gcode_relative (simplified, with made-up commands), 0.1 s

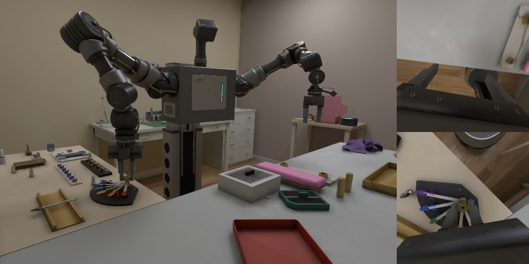R 290 -481 49, 0 0 -100, 49 87 0, 25. L 433 418 212, 0 0 -100, 0 -100 0, 110. Base. Camera 1108 -757 365, -80 57 -18, 58 82 2

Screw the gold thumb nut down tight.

T1 G91 G1 X0.0 Y0.0 Z0.0 A0.0 B0.0 C0.0 S38.5
